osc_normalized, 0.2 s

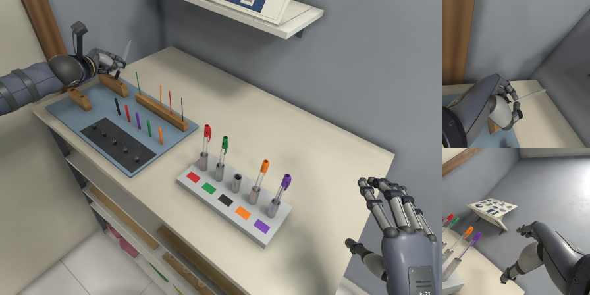R 541 -252 181, 67 60 -43, 32 28 90, 96, tips 15 -12 123, 21 106 124, 4 106 125, -13 107 122, -28 104 102. L 652 502 109, 88 -23 -42, -22 -97 8, 0, tips 17 -36 107, 19 -53 108, 6 -44 64, -10 -42 58, -22 -41 52. Base. Camera 214 -182 553, 58 38 -72, 61 -79 8

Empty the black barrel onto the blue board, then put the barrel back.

[0.000, 0.000, 0.000, 0.000, 0.000, 0.000, -1.00, 0.000, 0.000, 0.000, 0.000, 0.000, 0.000, 0.000, 0.000, 0.000, 0.000, 0.000, 0.000, 0.000, 0.000, 0.000, -0.088, 0.025, 0.042, -0.111, -0.395, -0.003, 0.99, 0.000, 0.000, 0.000, 0.000, 0.000, 0.000, 0.000, 0.000, 0.000, 0.000, 0.000, 0.000, 0.000, 0.000, 0.000, 0.000, 0.000, 0.000]
